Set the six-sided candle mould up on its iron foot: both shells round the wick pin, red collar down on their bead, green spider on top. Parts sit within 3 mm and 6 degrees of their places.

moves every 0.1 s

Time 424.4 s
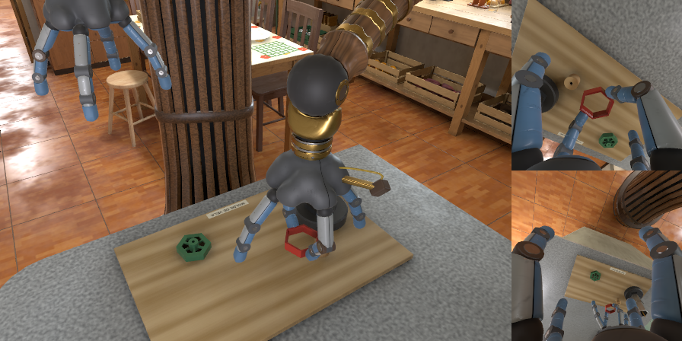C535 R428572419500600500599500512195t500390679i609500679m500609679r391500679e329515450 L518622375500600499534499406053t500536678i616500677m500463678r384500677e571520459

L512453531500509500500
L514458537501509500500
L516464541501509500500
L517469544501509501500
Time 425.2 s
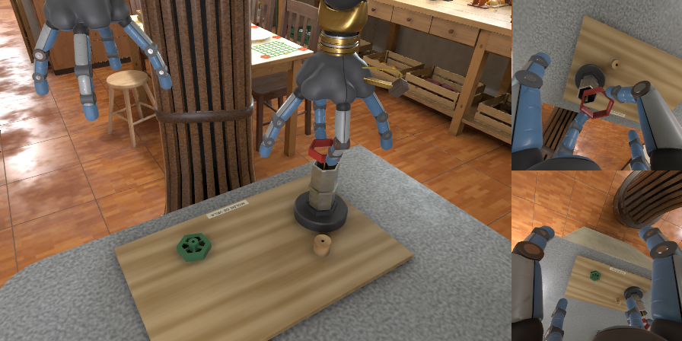C535 R428572419500600500599500512195t500390679i609500679m500609679r391500679e330515450 L531597408500600499511499401053t500536678i616500677m500463678r384500677e594499485

L508508521
L504514511
L500514504
L499510501
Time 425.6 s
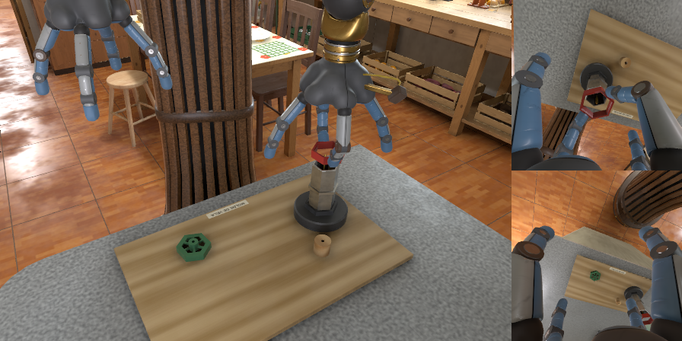C535 R428572419500600500599500512195t500390679i609500679m500609679r391500679e330515450 L533603411500600499510499400053t500536678i616500677m500463678r384500677e599503488

L499506501
L500503502
hold
hold
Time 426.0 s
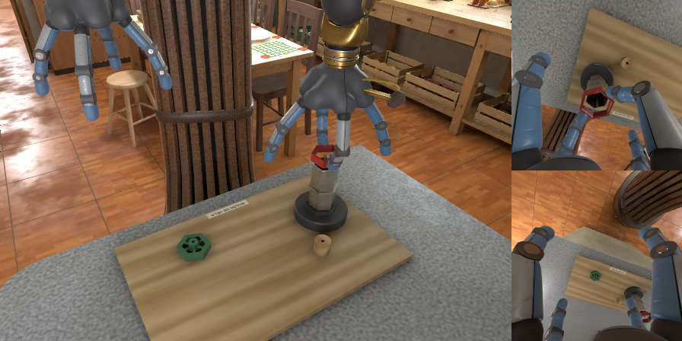C535 R428572419500600500599500512195t500390679i609500679m500609679r391500679e330515450 L533604412500600500510500400053t500536678i616500677m500463678r384500677e599504488

hold
hold
L499501501
L499504501500501501500
L499508501
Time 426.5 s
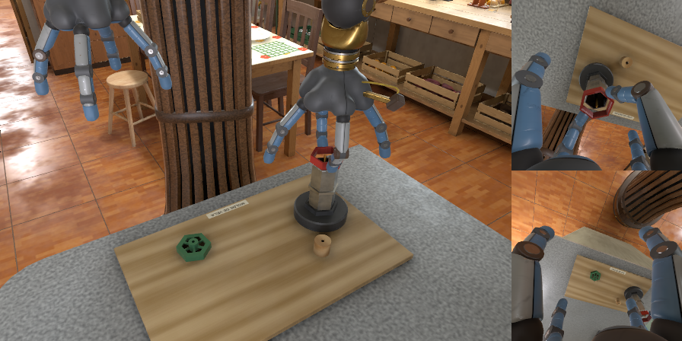C535 R428572419500600500599500512195t500390679i609500679m500609679r391500679e330515450 L533606411499600500509500400053t500536678i616500677m500463678r384500677e599505488

L499511502
L499512502
L499512501
L499512501
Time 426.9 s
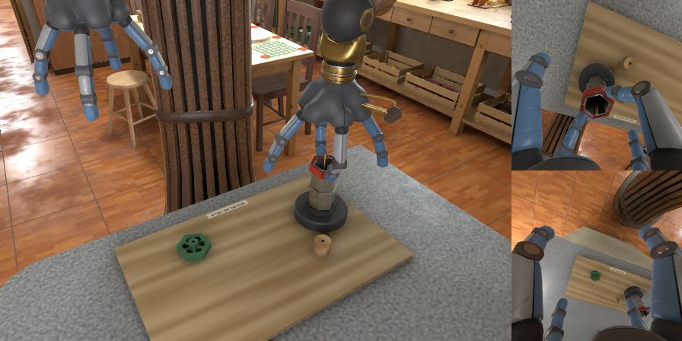C535 R428572419500600500599500512195t500390679i609500679m500609679r391500679e330515450 L532612412499600500509500400053t500536678i616500677m500463678r384500677e599508487

L499512501
L499512501
L500513502
L500512502
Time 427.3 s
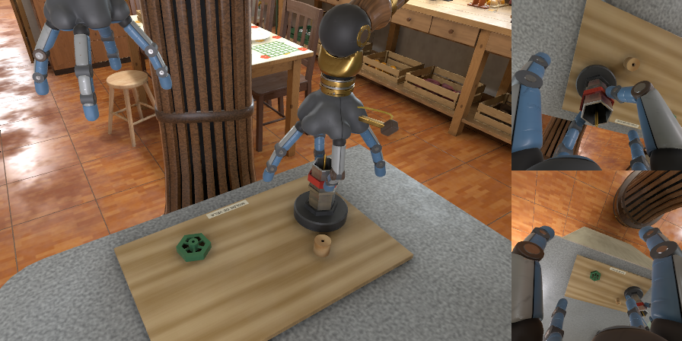C535 R428572419500600500599500512195t500390679i609500679m500609679r391500679e330515450 L532618412499600500509500400053t500536678i616500677m500463678r384500677e599512486

L500509501500500500500
L499505501
L499503501
hold
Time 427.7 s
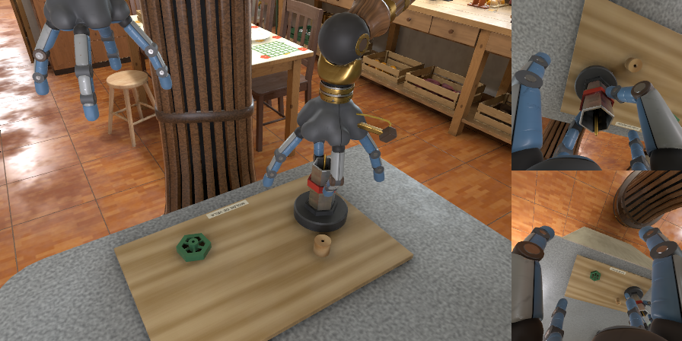C535 R428572419500600500599500512195t500390679i609500679m500609679r391500679e330515450 L532620412499600500509500400053t500536678i616500677m500463678r384500677e599513485

hold
L500500501t500491497m500514495
Lt500497499m500505499
Lt500501500m500499500
Lt500501500m500499500
Lt500502500m500498500
Lt500502500m500498500
Lt500506500i506500497m500494500r494500497
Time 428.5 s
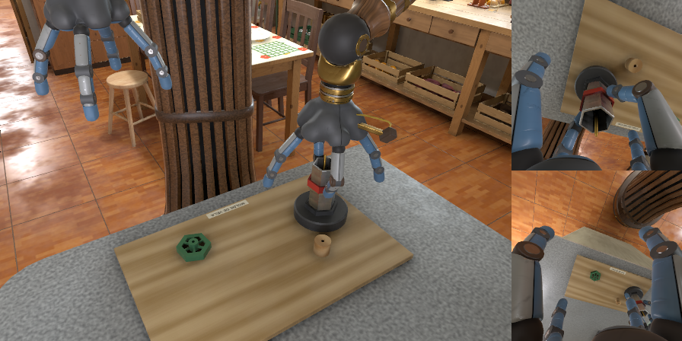C535 R428572419500600500599500512195t500390679i609500679m500609679r391500679e330515450 L532620411499600500509500400059t500539679i616500677m500460679r384500677e599514485

Lt500507500i516500491m500493500r482500491
Lt500506500i517500490r480500488
Li516500490r482500488
Li513500491r487500490
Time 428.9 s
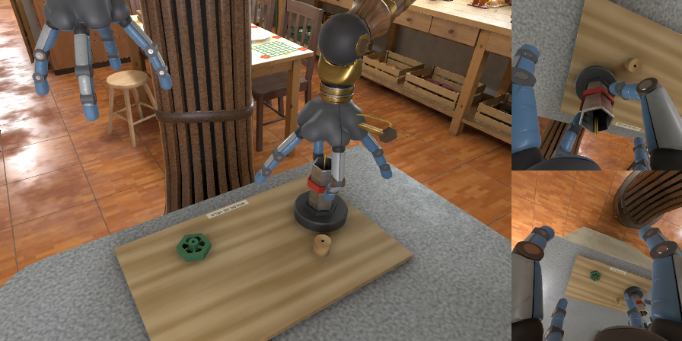C535 R428572419500600500599500512195t500390679i609500679m500609679r391500679e330515450 L532620412499600500509500400073t500546679i633500668m500454679r365500666e599514485

Lt500501500i511500492r490500492
Li509500493r493500495
hold
hold
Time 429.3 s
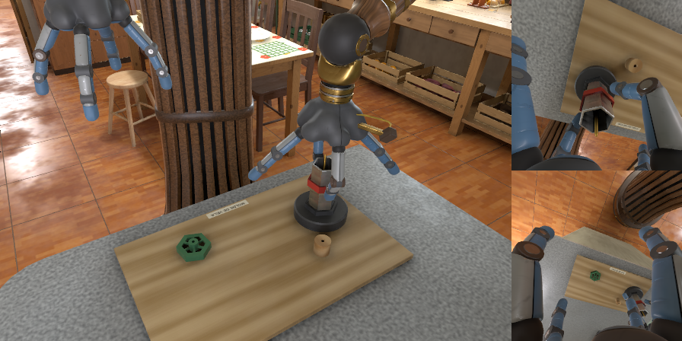C535 R428572419500600500599500512195t500390679i609500679m500609679r391500679e330515450 L532620412499600500509500400074t500547679i645500659m500453679r354500658e599514485

L500493502
L500485502i501500499
L499473501
L498462500
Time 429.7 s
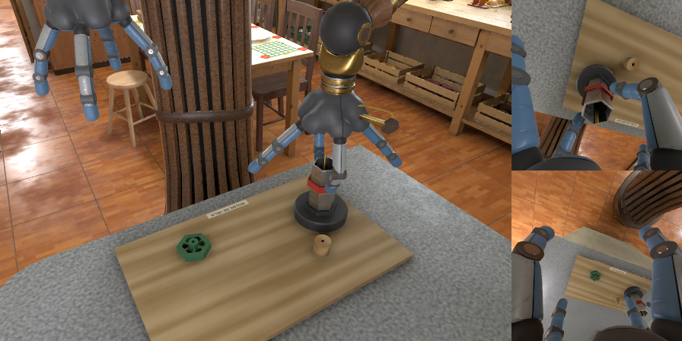C535 R428572419500600500599500512195t500390679i609500679m500609679r391500679e330515450 L532614412499600500509500400074t500547679i646500658m500453679r354500658e599510486

L494453499
L487453496
L470470489
L455491483501499500500
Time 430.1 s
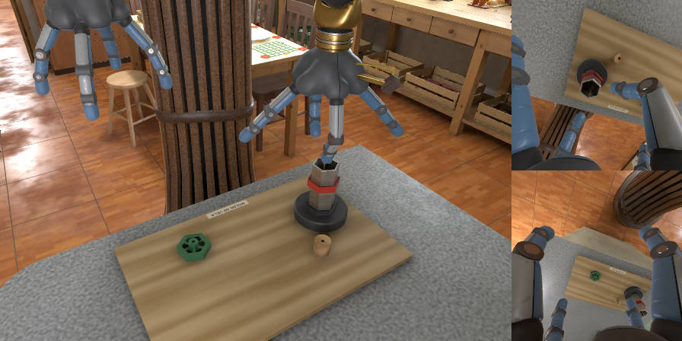C535 R428571419500600500599500512195t500390679i609500679m500609679r391500679e330515450 L526597409499600500509500400074t500547679i646500657m500453679r354500658e595501485

L449507480501498499500
L449515481500498499500
L450519483499498500500
L451519484499498500500
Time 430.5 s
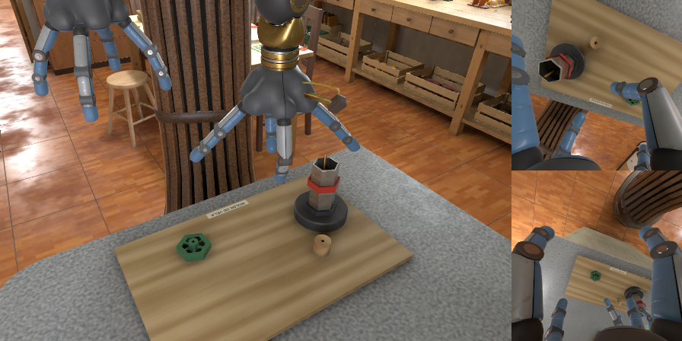C535 R428572418500600500599500512195t500390679i609500679m500609679r391500679e330515450 L504602400500600501512501401074t500547679i646500657m500453679r354500658e579505468

L451519483499498500500
L451520483499498500500
L453522483499498500500
L454524483499498500500
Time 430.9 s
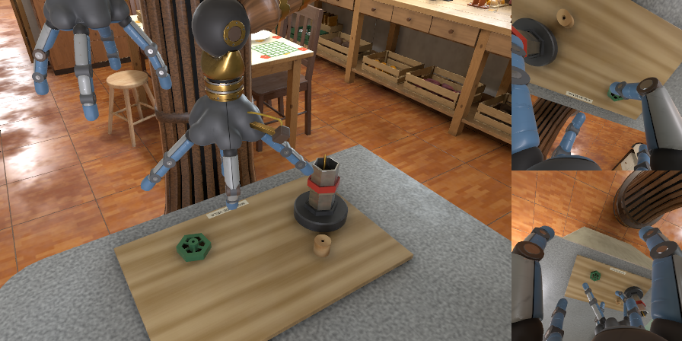C535 R428572419500600500599500512195t500390679i609500679m500609679r391500679e330515450 L483611392500600501515501401074t500547679i646500657m500453679r354500658e561513455

L460526485499498500500
L466528488
L478527492498499501500
L488524496
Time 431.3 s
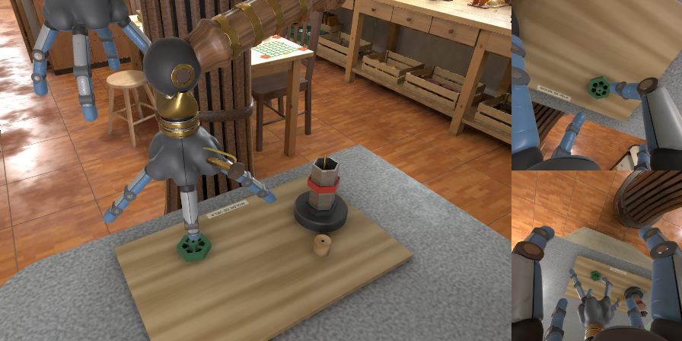C535 R428572419500600500599500512195t500390679i609500679m500609679r391500679e330515450 L467623386501600501518501402074t500547679i646500657m500453679r354500658e546522447

L496517499
L500511501
hold
L501501502
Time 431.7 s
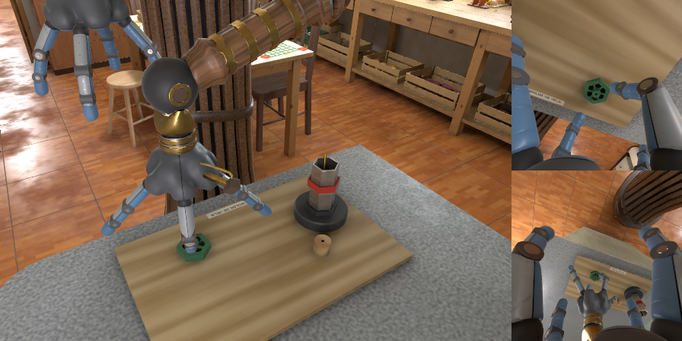C535 R428572419500600500599500512195t500390679i609500679m500609679r391500679e330515450 L466629385500600500518500402074t500547679i646500657m500453679r354500658e545525447

hold
L501499501500500500500
L501499501
hold
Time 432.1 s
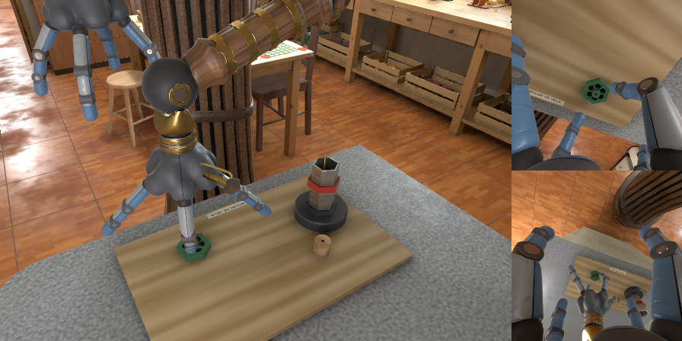C535 R428572419500600500599500512195t500390679i609500679m500609679r391500679e329515450 L466629385500600500518500402074t500547679i646500657m500453679r354500658e545525446

L501503501
L502507501
L502513501
L502518500
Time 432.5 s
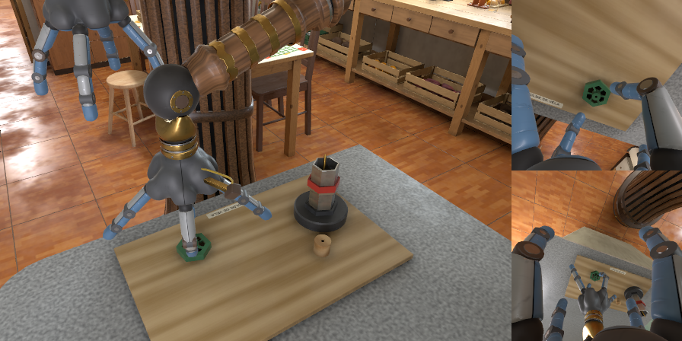C535 R428572419500600500599500512195t500390679i609500679m500609679r391500679e330515450 L466633385500600500518500402074t500547679i646500657m500453679r354500658e544527446

L502519501
L502516501
L501511501
L501506502
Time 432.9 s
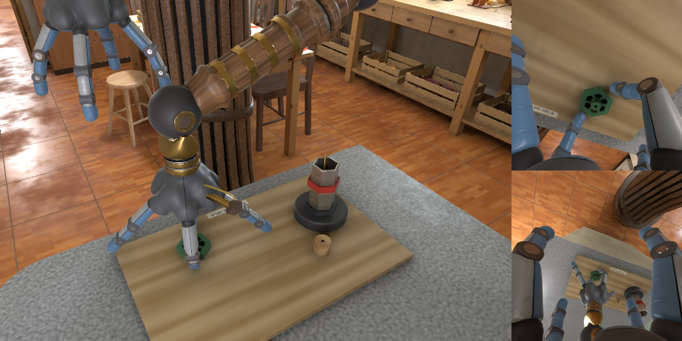C535 R428572419500600500599500512195t500390679i609500679m500609679r391500679e330515450 L466640385500600500518500402074t500547679i646500657m500453679r354500658e543532446

L501502502
hold
hold
Lt500497500m500502500
Lt500495500m500505500
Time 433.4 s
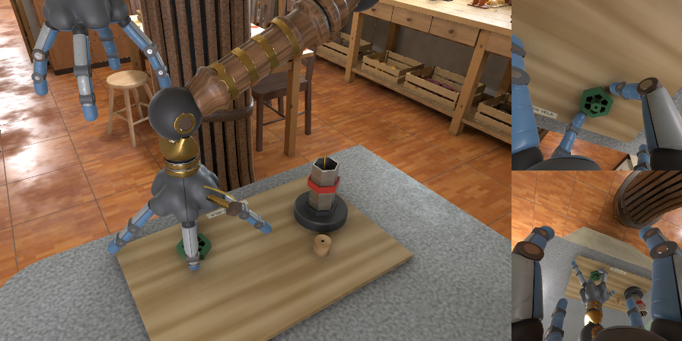C535 R428572419500600500599500512195t500390679i609500679m500609679r391500679e330515450 L466640385500600500518500402072t500546679i646500657m500454679r354500658e543532446

hold
Lt500495500m500505500
Lt500495500m500505500
Lt500495500m500505500
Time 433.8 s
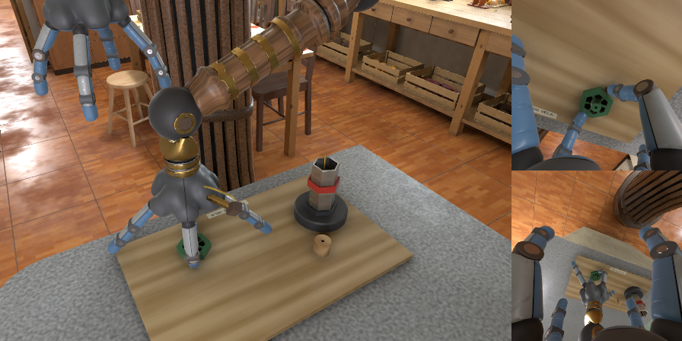C535 R428572419500600500599500512195t500390679i609500679m500609679r391500679e330515450 L466640385500600500518500402060t500540679i646500657m500460679r354500658e543532446

Lt500495500m500505500
Lt500495500m500505500
Lt500499500m500501500
Lt500495498i498500502m500507497r502500501
Lt500491496i493500506m500514494r505500505
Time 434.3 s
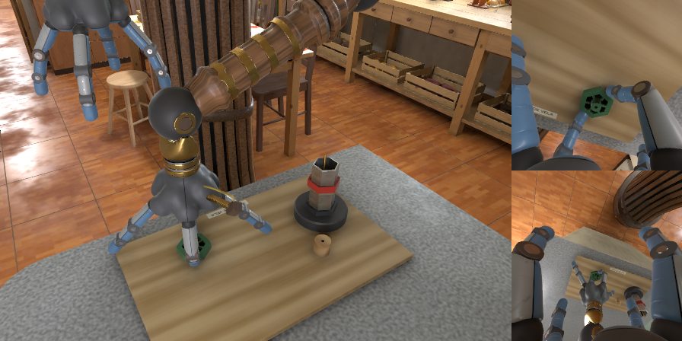C535 R428572419500600500599500512195t500390679i609500679m500609679r391500679e330515450 L466640385500600500518500402055t500537679i645500658m500462679r356500659e543532446

Lt500488494m500518492r508500506
Li492500506r508500506
Lt500488495i492500506r508500506
Li492500506r508500506
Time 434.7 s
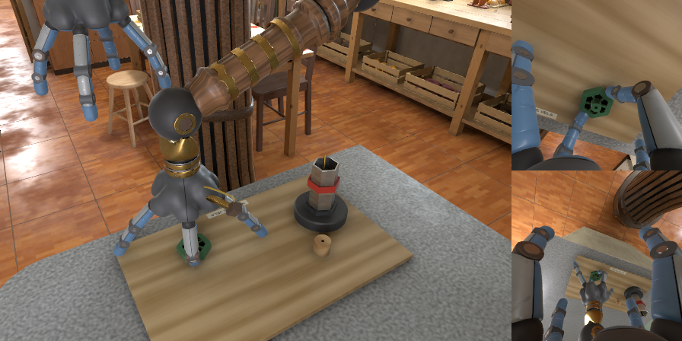C535 R428572419500600500599500512195t500390679i609500679m500609679r391500679e330515450 L466641385500600500518500402053t500536678i635500666m500463678r365500666e543532446

Li492500505r508500505
Li492500505r508500505
Li492500505r508500505
Li492500505r508500505
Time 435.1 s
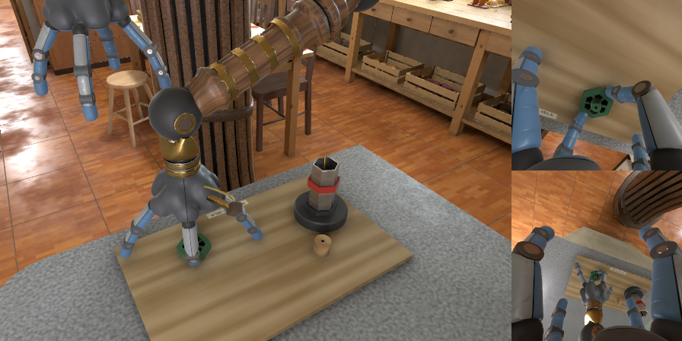C535 R428572419500600500599500512195t500390679i609500679m500609679r391500679e330515450 L466641385500600500518500402053t500536678i626500672m500463678r375500672e543532446

L501499501i491500505r509500505
L501494501
L501486502
L503472502
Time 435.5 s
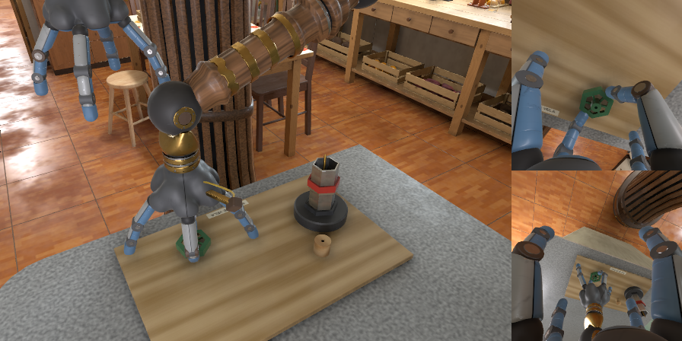C535 R428572419500600500599500512195t500390679i609500679m500609679r391500679e330515450 L467637385500600500518500402053t500536678i619500676m500463678r382500676e544530446

L507461503i498500501r502500501
L515454506
L524453511500501500500
L534457514501502500500
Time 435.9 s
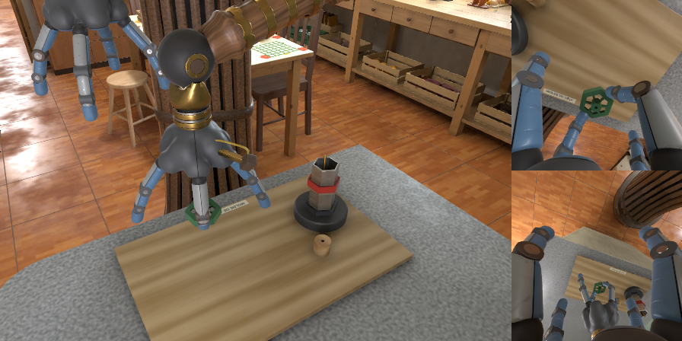C535 R428572419500600500599500512195t500390679i609500679m500609679r391500679e330515450 L474617388500600499517499401053t500536678i617500677m500463678r383500677e552518450

L541463517501502500500
L546471519501502500500
L548475520501502500500
L550478520501502500500
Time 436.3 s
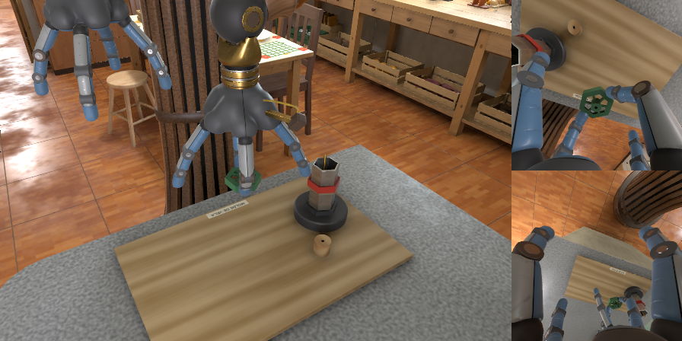C535 R428572419500600500599500512195t500390679i609500679m500609679r391500679e329515450 L494605396500600499514499401053t500536678i617500677m500463678r383500677e569508460

L550478520501502500500
L549479520501502500500
L548480520
L545484519501501500500
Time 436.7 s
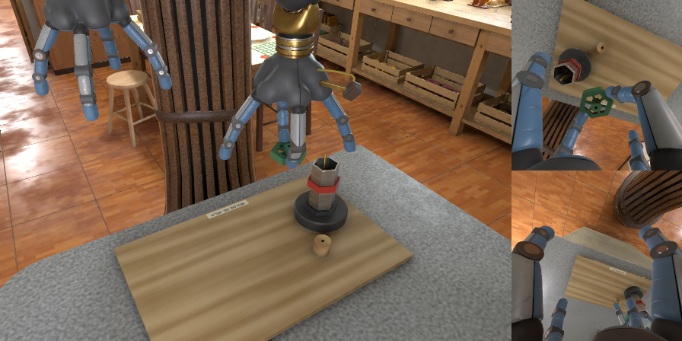C535 R428572419500600500599500512195t500390679i609500679m500609679r391500679e329515450 L515597405500600500511500401053t500536678i617500677m500463678r383500677e585501475

L541487517
L536493515501501499500
L531499513
L522505509
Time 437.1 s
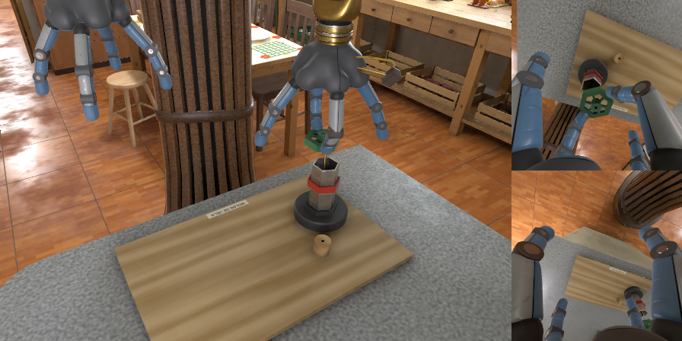C535 R428572419500600500599500512195t500390679i609500679m500609679r391500679e330515450 L530595411500600500510500400053t500536678i617500677m500463678r383500677e595498487

L514509506500500500500e509511505
L507510504
L503509503
L500506502
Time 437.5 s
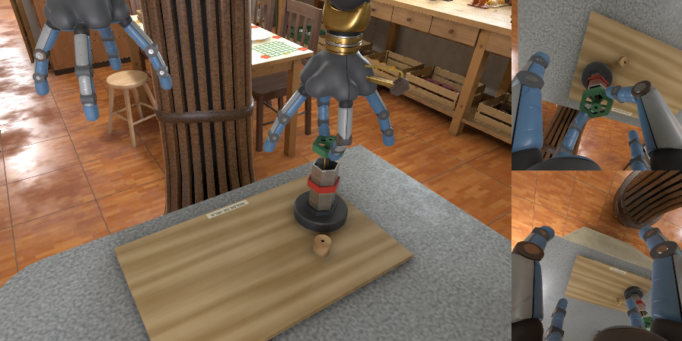C535 R428572419500600500599500512195t500390679i609500679m500609679r391500679e330515450 L533599412500600500510500400053t500536678i617500677m500463678r383500677e598501489

L499503502
L499500501
hold
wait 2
L499501501
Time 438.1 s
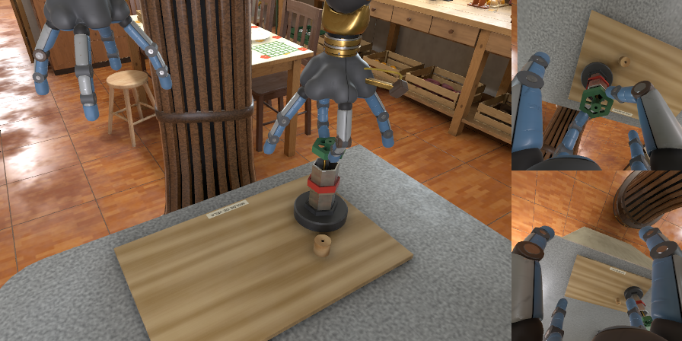C535 R428572419500600500599500512195t500390679i609500679m500609679r391500679e330515450 L533600412500600500510500400053t500536678i617500677m500463678r383500677e598502489

L499504501
L498508501500501499500
L498511501
L498513501
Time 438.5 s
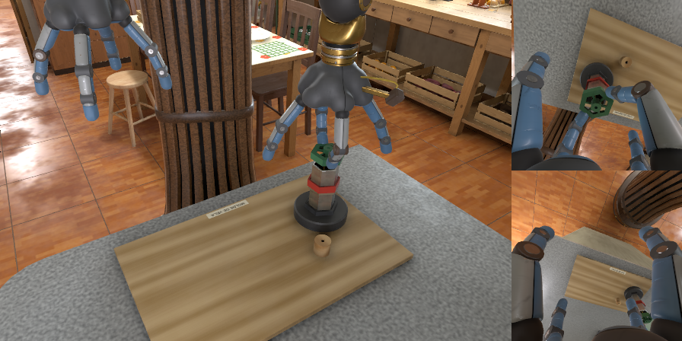C535 R428572419500600500599500512195t500390679i609500679m500609679r391500679e330515450 L532604412501600500509500400053t500536678i617500677m500463678r383500677e598503487

L499513501
L500511501
L500509502
L500506502
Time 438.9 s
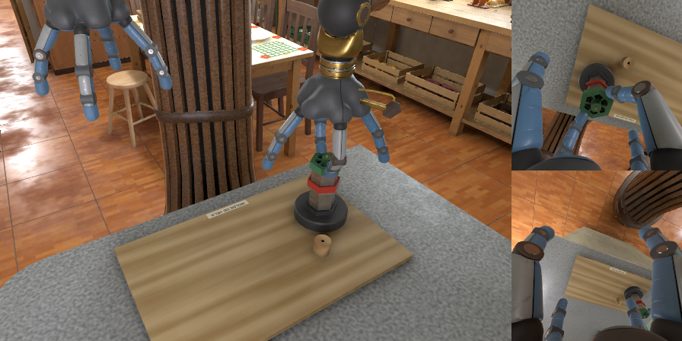C535 R428572419500600500599500512195t500390679i609500679m500609679r391500679e330515450 L532609412501600500509500400053t500536678i617500677m500463678r383500677e598506486

L500504502
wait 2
Lt500491497m500513496
Lt500497499m500504499
Lt500501500m500499500
Lt500501500m500499500
Lt500502500m500498500
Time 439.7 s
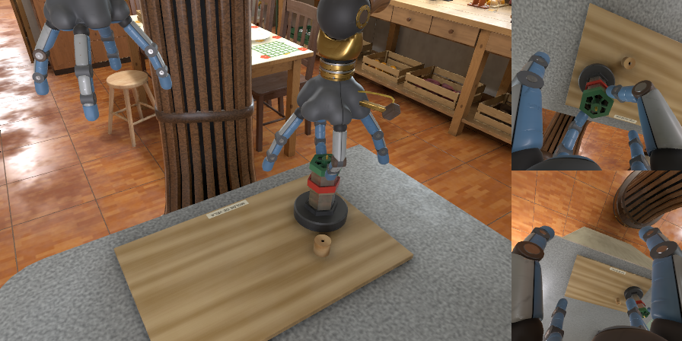C535 R428572419500600500599500512195t500390679i609500679m500609679r391500679e330515450 L532610412501600500509500400057t500538679i617500677m500462678r383500677e598507486

Lt500502500m500498500
Lt500506500i505500497m500494500r495500497
Lt500507500i516500491m500494500r484500491
Li517500490m500494500r478500486
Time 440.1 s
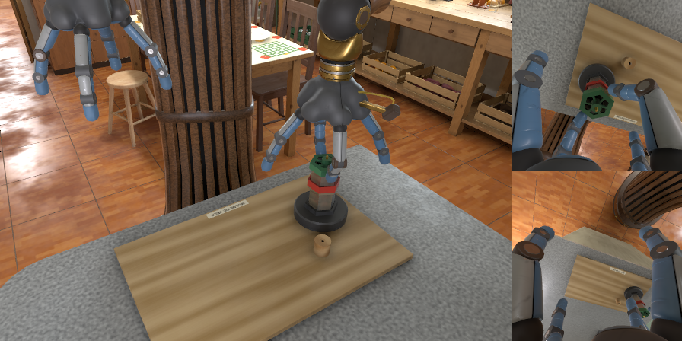C535 R428572419500600500599500512195t500390679i609500679m500609679r391500679e330515450 L532610412501600500509500400067t500544679i622500674m500457678r378500674e598507486

Lt500503500i518500488r482500488
Li514500489r486500489
Li511500491r491500493
Li507500494r494500495
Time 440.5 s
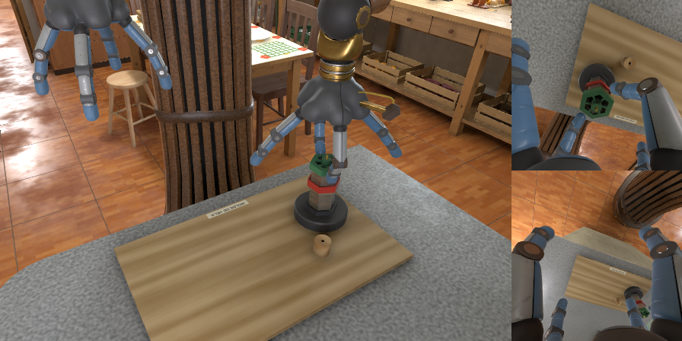C535 R428572419500600500599500512195t500390679i609500679m500609679r391500679e330515450 L532610412501600500509500400073t500546679i642500661m500454678r358500660e598507486

hold
Lr498500499
L499498501t500504500m500496500
L499493501t500509500m500491500
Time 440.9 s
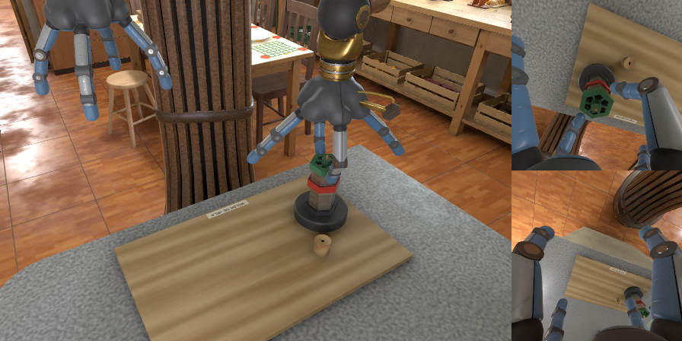C535 R428572419500600500599500512195t500390679i609500679m500609679r391500679e330515450 L532609412501600500509500400077t500549679i645500658m500452678r354500657e598507486

L500485501t500512500m500487500
L502472502t500509500
L506460505t500505500
L516455511e509485520
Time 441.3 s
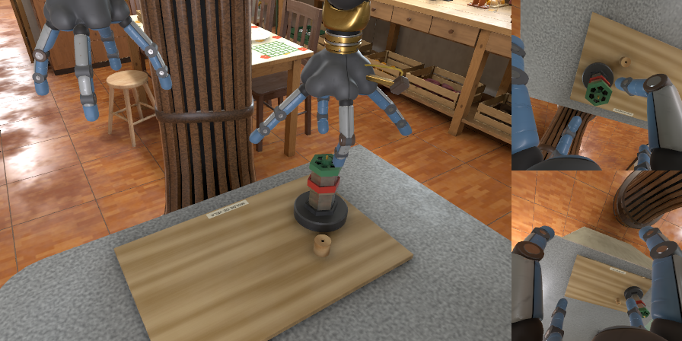C535 R428572419500600500599500512195t500390679i609500679m500609679r391500679e330515450 L534596413501600500509500400099t500559679i645500658m500440678r354500657e598500490

L528456517e519498529
L535463520500500500500e520500532
L537471521e517497532
L532479518e517509525
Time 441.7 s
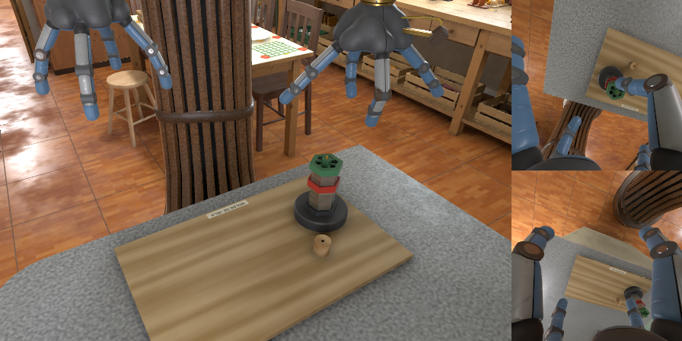C535 R428572419500600500599500512195t500390679i609500679m500609679r391500679e330515450 L549581421501600499509499400100t500560679i645500658m500440678r354500657e607497505

L525485514e514515517
L517491509e508509510
L509495506
L503497504
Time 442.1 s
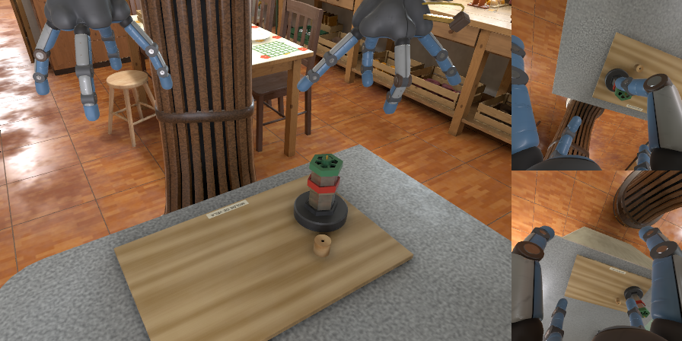C535 R428572419500600500599500512195t500390679i609500679m500609679r391500679e330515450 L556578424501600499509499400100t500560679i645500658m500440678r354500657e612501513

hold
hold
hold
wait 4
L498499501
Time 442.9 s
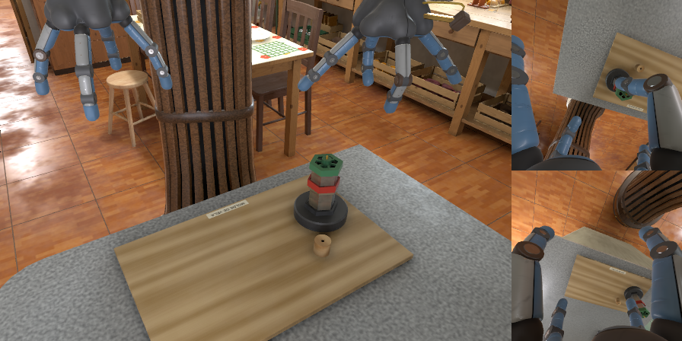C535 R428572419500600500599500512195t500390679i609500679m500609679r391500679e330515450 L556577424501600500509500400100t500560679i645500658m500440678r354500657e612501513

hold
hold
hold
hold
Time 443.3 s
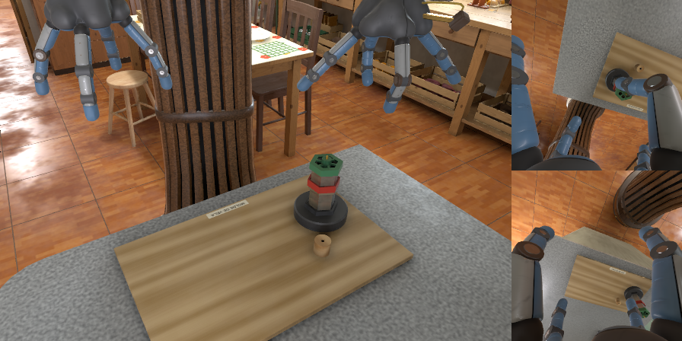C535 R428572419500600500599500512195t500390679i609500679m500609679r391500679e330515450 L556577424501600500509500400100t500560679i645500658m500440678r354500657e612500513

hold
hold
hold
hold
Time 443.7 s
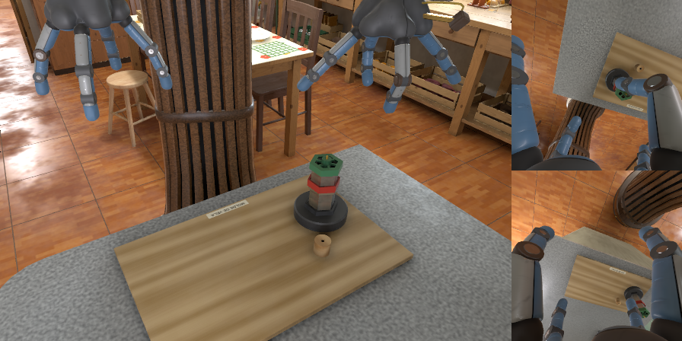C535 R428572419500600500599500512195t500390679i609500679m500609679r391500679e330515450 L556577424501600500509500400100t500560679i645500658m500440678r354500657e612500513

done
